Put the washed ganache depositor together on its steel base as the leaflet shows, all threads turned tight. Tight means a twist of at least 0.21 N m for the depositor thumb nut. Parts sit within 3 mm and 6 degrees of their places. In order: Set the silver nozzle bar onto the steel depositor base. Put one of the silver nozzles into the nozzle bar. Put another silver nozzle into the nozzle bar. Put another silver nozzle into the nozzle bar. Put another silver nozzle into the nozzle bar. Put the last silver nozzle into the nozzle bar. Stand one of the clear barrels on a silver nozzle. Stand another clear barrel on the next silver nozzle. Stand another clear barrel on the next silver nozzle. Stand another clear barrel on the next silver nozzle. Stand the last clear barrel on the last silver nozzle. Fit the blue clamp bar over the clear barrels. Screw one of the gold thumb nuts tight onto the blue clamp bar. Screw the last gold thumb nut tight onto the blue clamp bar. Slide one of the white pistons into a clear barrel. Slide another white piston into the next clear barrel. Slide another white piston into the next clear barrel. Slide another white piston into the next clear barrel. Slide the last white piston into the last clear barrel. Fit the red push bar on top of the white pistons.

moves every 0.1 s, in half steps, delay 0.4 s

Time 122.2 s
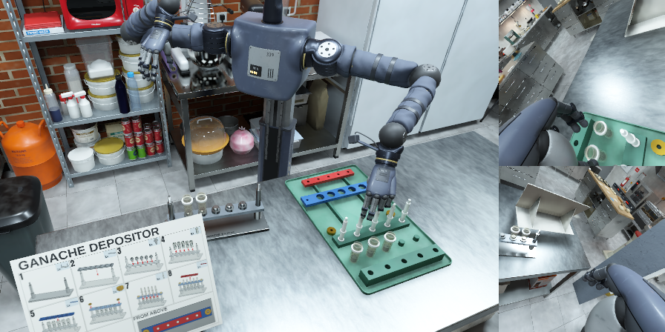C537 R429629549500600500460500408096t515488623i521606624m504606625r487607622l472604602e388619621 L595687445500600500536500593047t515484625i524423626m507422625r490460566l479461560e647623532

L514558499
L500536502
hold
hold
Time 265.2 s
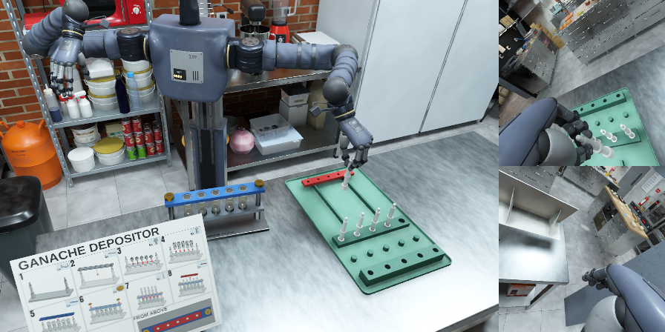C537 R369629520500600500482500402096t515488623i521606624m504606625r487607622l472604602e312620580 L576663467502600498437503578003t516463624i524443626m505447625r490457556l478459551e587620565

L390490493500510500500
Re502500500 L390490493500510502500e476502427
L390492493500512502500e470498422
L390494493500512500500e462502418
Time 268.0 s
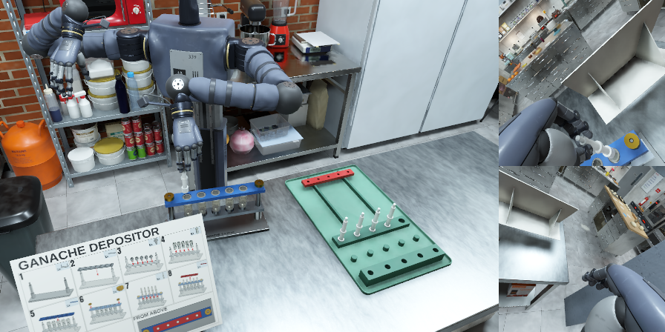C537 R369629520500600500482500402096t515488623i521606624m504606625r487607622l472604602e312620580 L458662459501600496475504597003t515463624i524444625m506447625r490457556l478459551e531625495

hold
L500514500500500496500
L500526500498500494500
L498522500
L498514500500500498500
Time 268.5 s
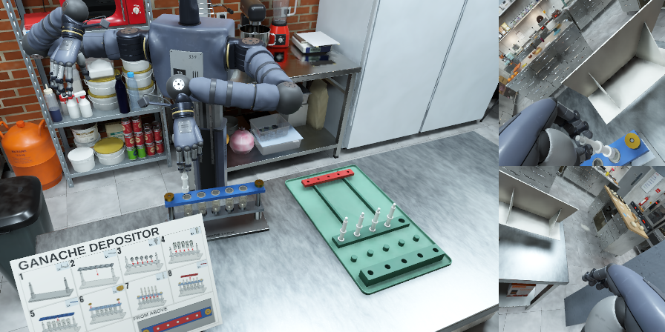C537 R369629520500600500482500402096t515488623i521606624m504606625r487607622l472604602e312620580 L458662459501600496475504597003t515463624i524444625m506447625r490457556l478459551e531625495

L500512500
L502510500
L502508500
L500506500
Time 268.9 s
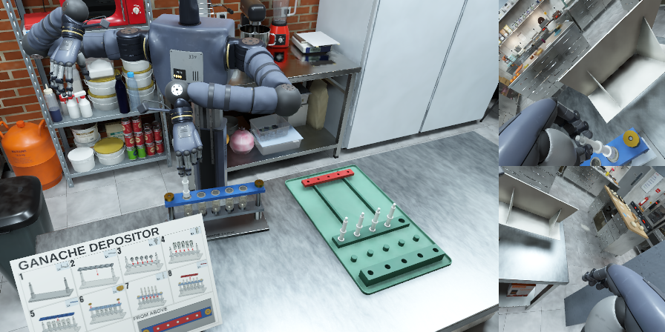C537 R369629520500600500482500402096t515488623i521606624m504606625r487607622l472604602e312620580 L458666459503600495475506597003t515463624i524444625m506447625r490457556l478459551e530626495

L500504500
hold
hold
hold
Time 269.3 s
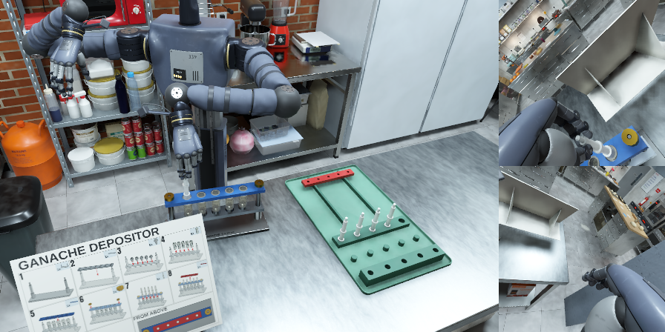C537 R369629520500600500482500402096t515488623i521606624m504606625r487607622l472604602e312620580 L458668459504600495475505597003t515463624i524444625m506447625r490457556l478459551e530628495

hold
hold
L498498502
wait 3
L500512500
L500524500t502488496i497510496m501503498
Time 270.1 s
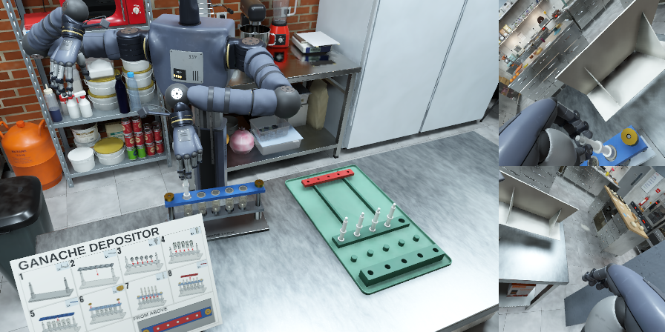C537 R369629520500600500482500402096t515488623i521606624m504606625r487607622l472604602e312620580 L458668459504600495475505597003t515463624i524444625m506447625r490457556l478459551e530628495

L502534500e504512502
L500540500e504512502
L500540500
L500534500
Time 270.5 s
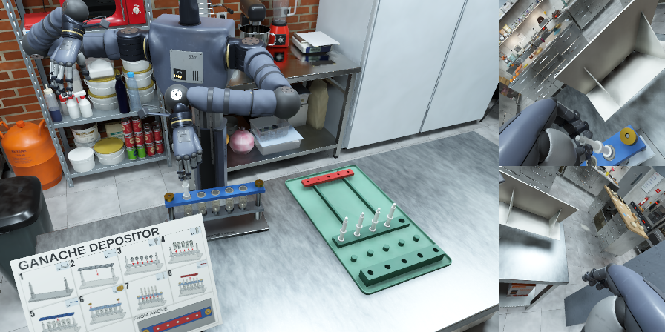C537 R369629520500600500482500402096t515488623i521606624m504606625r487607622l472604602e312620580 L457670459504600495475505597003t515463624i524444625m506447625r490457556l478459551e530628495

L500524500
L500516500
L500508500
hold
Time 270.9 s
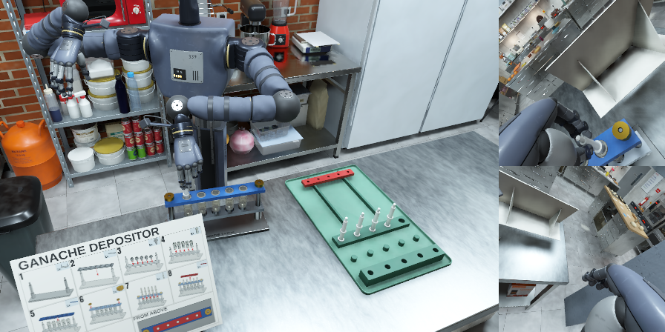C537 R369629520500600500482500402096t515488623i521606624m504606625r487607622l472604602e312620580 L458678459504600496475505597003t516463624i523444625m507447625r490457556l478459551e530631495

hold
Lt501491497i499508497m500502499
L500496500t500497499i500503499m500501500
Lt500501500i500499500m500499500
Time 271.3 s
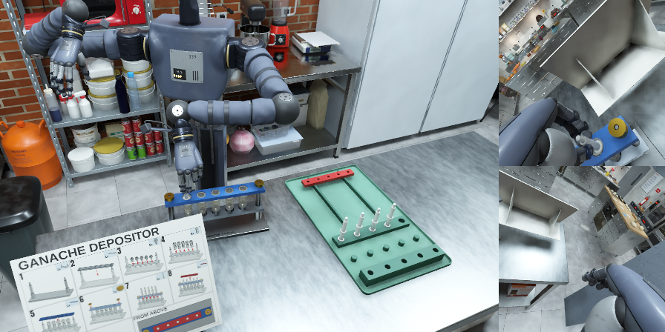C537 R369629520500600500482500402096t515488623i521606624m504606625r487607622l472604602e312620580 L457682459504600495475505597003t516463624i523444625m507447625r490457556l478459551e530634495

L502496500t500502500i499498500m500498500
L502496500t500503500i500497500m500496500
L500490500t500504500i500496500m500495500
L500468502t500508500i500492500m500488500r500500503l500500503
L506444502t500506500m500490500r500501504l500501503
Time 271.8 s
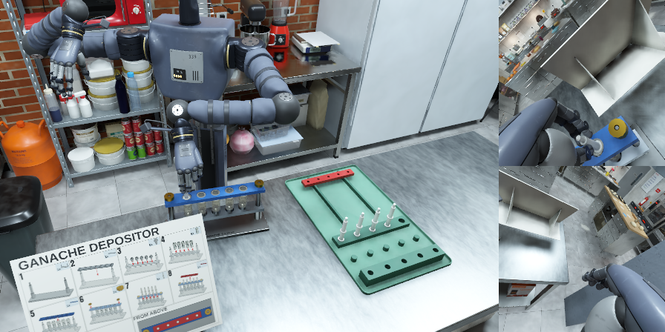C537 R369629520500600500482500402096t515488623i521606624m504606625r487607622l472604602e312620580 L457681459504600495475505597005t516464624i524443626m507446625r490457556l478459551e530634495

L534440502500496500500m500494500r500502507l501502506
L566450501500490502500i500499500r500501504e555472519
L592472502502486502500r500499503l500500503e571480529
L606490505502484502500r500500502l500500502e580492540
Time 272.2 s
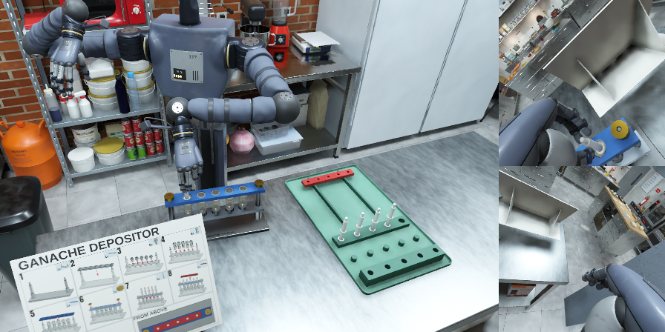C537 R369629520500600500482500402096t515488623i521606624m504606625r487607622l472604602e312620580 L458678459504600495475506597016t516470624i524437626m507439625r490457557l478459552e530632495

L610500505500482500500r500500502e586500548
L608502503500482500500e581500554
L606500503502484500500r500501501l501500501e575496558
L606500503502484500500e571494562
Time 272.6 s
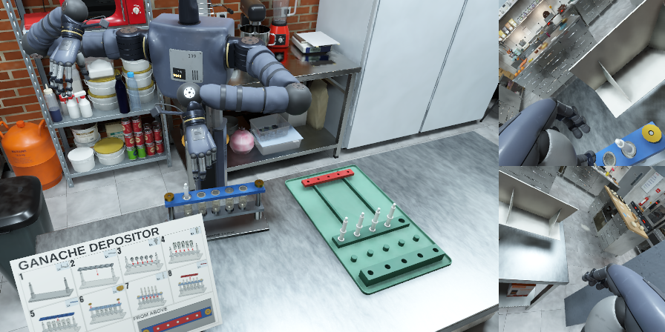C537 R368629520500600500482500402096t515488623i521606624m504606625r487607622l472604602e312620581 L470667459503600496469505595025t516473624i524433626m507433625r490459563l478460558e541627499

L608502503500482500500r500501501e567492565
L608502503500482502500
L608504505500484502500
L608506505502484500500
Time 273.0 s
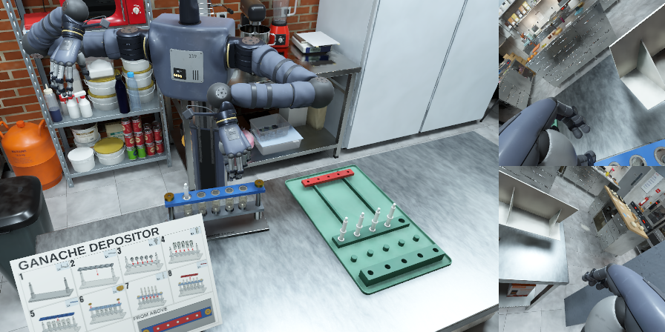C537 R369629520500600500482500402096t515488623i521606624m504606625r487607622l472604602e312620581 L494667460503600497457504590025t516473624i524433626m507433625r490459565l478461559e559626511

L608508503502482500500
L606510503500482500500
L606512503500484500500
L606514503500484500500
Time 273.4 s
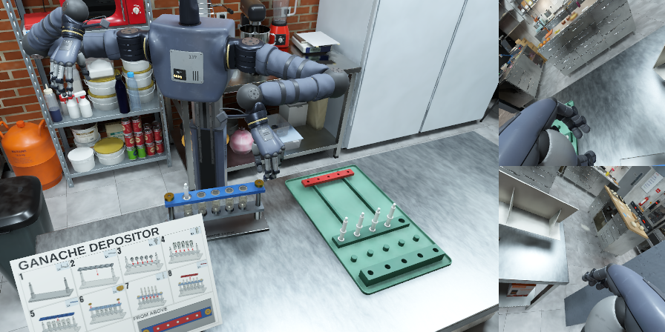C537 R369629520500600500482500402096t515488623i521606624m504606625r487607622l472604602e312620580 L518668461502600497445504584025t516473624i524433626m507433625r490460566l479461560e573625526

L606516503500482502500
L606518503500482500500
L606518505500482500500
L606520505500484500500
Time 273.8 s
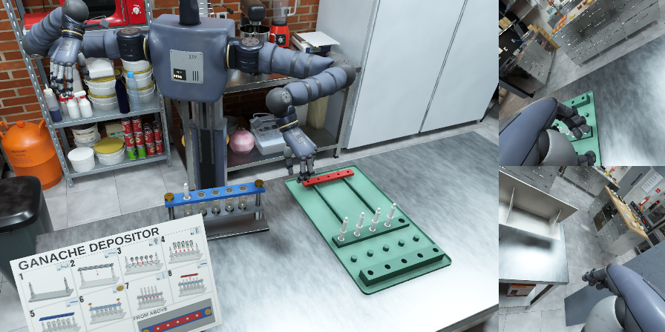C537 R369629520500600500482500402096t515488623i521606624m504606625r487607622l472604602e312620580 L542670462502600498435503576025t516473624i524433626m507433625r490460566l479461560e581624541

L606520503500484500500
L606520503500482500500
L606518503500482500500
L604518503500484500500
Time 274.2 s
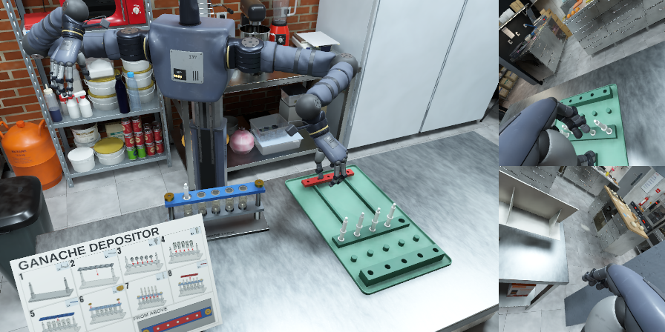C537 R369629520500600500482500402096t515488623i521606624m504606625r487607622l472604602e312620580 L566674463501600499425502566025t516473624i524433626m507433625r490460566l479461560e585623552

L606518505500484500500
L606520505500482500500
L602522503500482500500
L592524502500486500500
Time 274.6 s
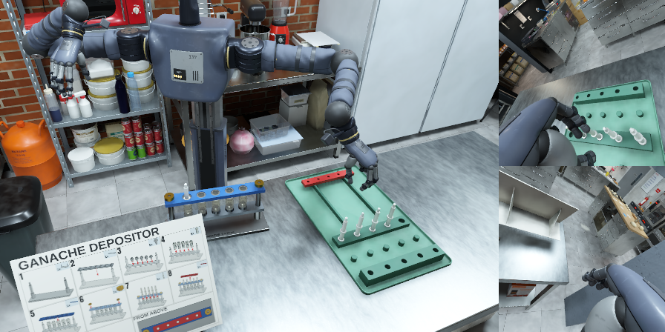C537 R369629520500600500482500402096t515488623i521606624m504606625r487607622l472604602e312620580 L589679464500600500417501556025t516473624i524433626m507433625r490460566l479461560e586622557

L560536501500490500500
L526546499
L506532500
hold
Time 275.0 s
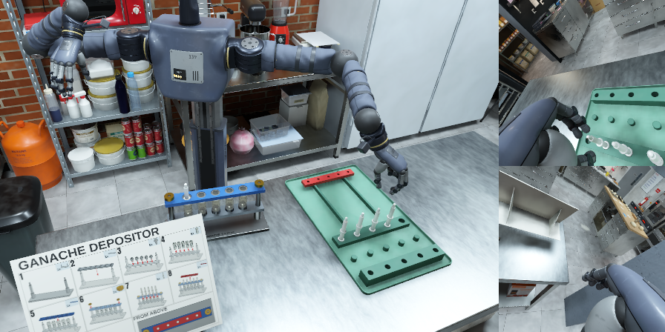C537 R369629520500600500482500402096t515488623i521606624m504606625r487607622l472604602e312620580 L613683465500600500411500545025t516473624i524433626m507433625r490460566l479461560e586622556

hold
hold
L498522500
L496546500
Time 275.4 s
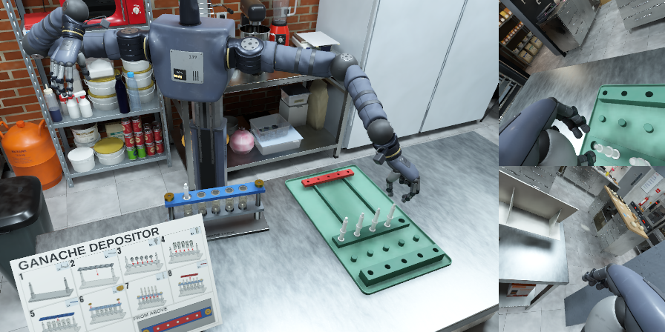C537 R369629520500600500482500402096t515488623i521606624m504606625r487607622l472604602e312620580 L621691465499600500409499541025t516473624i524433626m507433625r490460566l479461560e585624553

L496554500
L498548500t499498500i500502500m500502500
L500536500t500497499i500503499m500502499
L500522502t500498500i500502500m500501500
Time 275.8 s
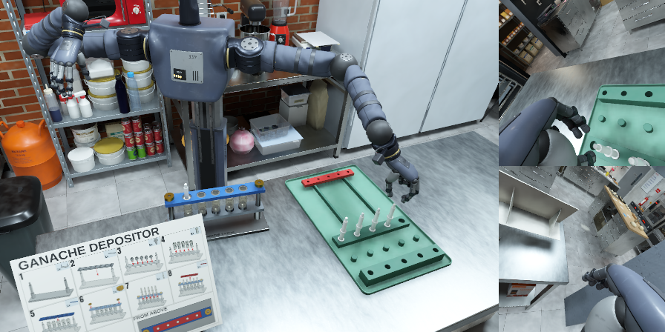C537 R369629520500600500482500402096t515488623i521606624m504606625r487607622l472604602e312620580 L621693465500600500409500541025t516473624i524433626m507433625r490460566l479461560e585624553

L500510502t500497500i500502500m500502500
Lt500493499i499504499m500504499r500500497l500500498
Lt500501501i500499500m499500500r500500501l500501500
Lt500499501i500503501m500503501r500500501
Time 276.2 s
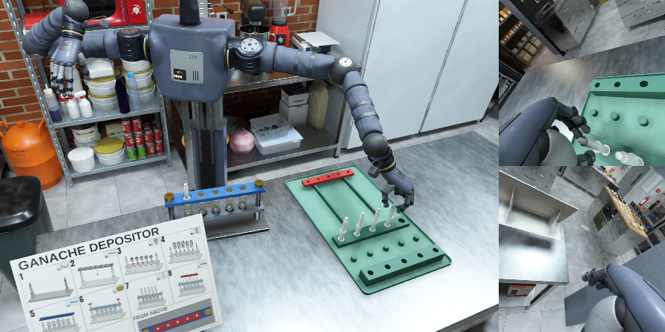C537 R369629520500600500482500402096t515488623i521606624m504606625r487607622l472604602e312620580 L620703465500600500409499541022t515472624i524435625m507435625r490460566l479461560e584626550

Lt500498501i500503501m500503501l500500501
Lt500495500i500506500m500505500
Lt500495500i500507500m500506500
Lt500495500i500506500m500505500
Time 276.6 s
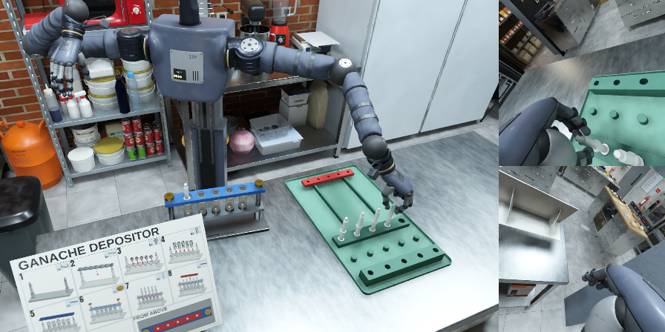C537 R369629520500600500482500402096t515488623i521606624m504606625r487607622l472604602e312620580 L621705465500600500409500541015t515467624i523438625m506437624r490460565l479461559e584626550

Lt499500500i500506500m500503500
Lt500494498i499503498m500502498r500500499
Lt501488495i499505497m500504497r500500497l501500497
Lt502483494i498505497m499506497
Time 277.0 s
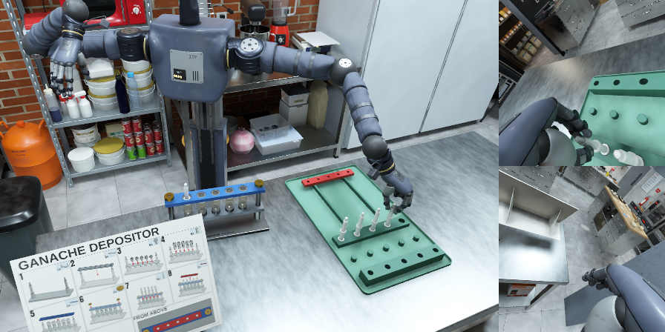C537 R369629520500600500482500402096t515488623i521606624m504606625r487607622l472604602e312620580 L620705465500600500409500541008t515465625i524442626m506442626r490460566l478461560e584626550

Lt502485495r500500497
Li498507497m500507497r500500497l501500497
Li499508497m500507497
Lt501487496r500500497
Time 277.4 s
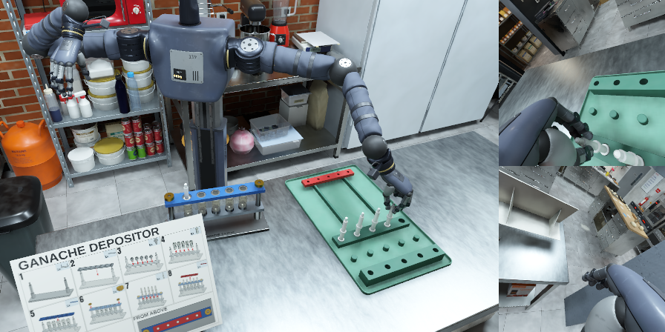C537 R369629520500600500482500402096t515488623i521606624m504606625r487607622l472604602e312620580 L621705465500600500409500541005t515464624i524445626m506443625r490460565l479461559e584626550

L500494500r500499497l500500498
L500468500
L500438500
L498414500r500499498l500499498
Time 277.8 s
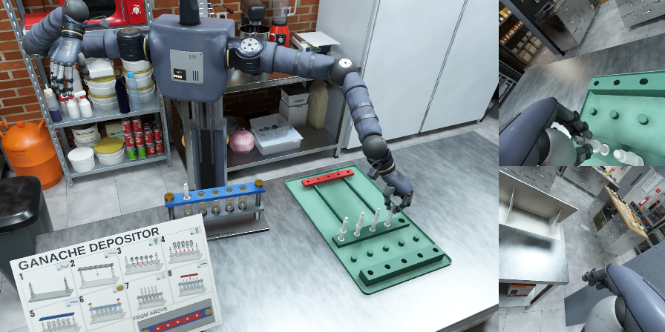C537 R369629520500600500482500402096t515488623i521606624m504606625r487607622l472604602e312620580 L621705465500600500409500541004t515463624i524444625m506443625r490460561l479461555e584626550

L496398500
L486394501500504500500
L470400501500508500500r499499499l500499499
L446416499500514498500
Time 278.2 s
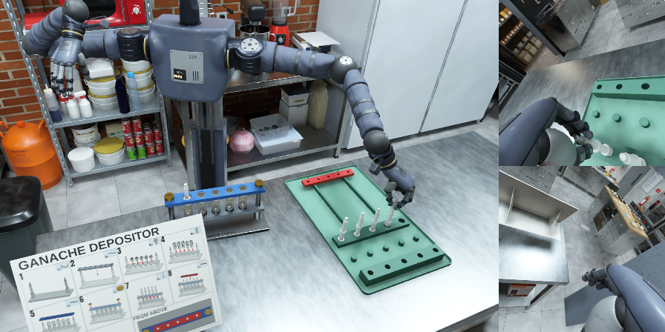C537 R369629519500600500482500402096t515488623i521606624m504606625r487607622l472604602e312620580 L621700465500600500409500541003t515463624i525445625m506444625r490459558l479461553e584625552

L420436498500522498500
L404454497500526500500
L396468499500528500500
L392476499500530500500
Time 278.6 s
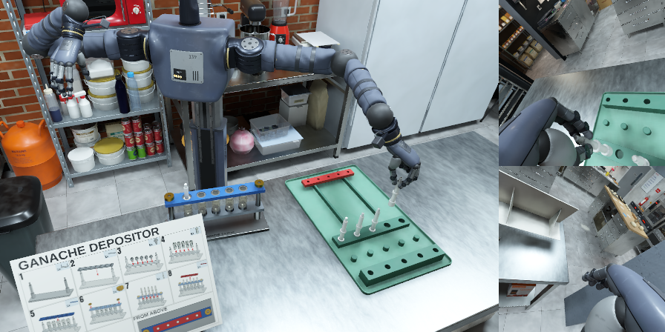C537 R369629520500600500482500402096t515488623i521606624m504606625r487607622l472604602e312620580 L617675465500600500410500543003t515462624i525445625m506444625r490458557l478459551e586621557

L392476497498530500500
L392476497500530502500
L392476499500530502500
L392476499500528500500
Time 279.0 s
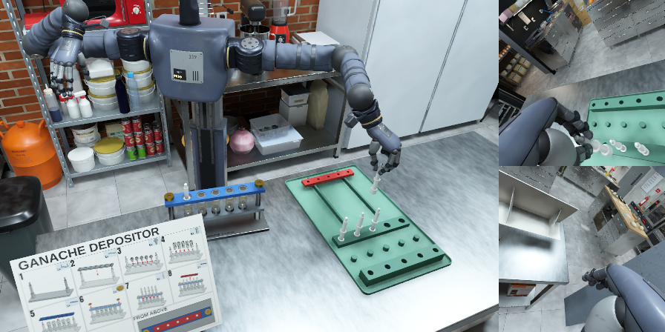C537 R369629520500600500482500402096t515488623i521606624m504606625r487607622l472604602e312620580 L597664465501600499419502559003t515462624i525445625m506444625r490458556l478459551e586619561

L394474499500528500500
L394476497500530500500
L394478497500530500500
L392478499500528500500
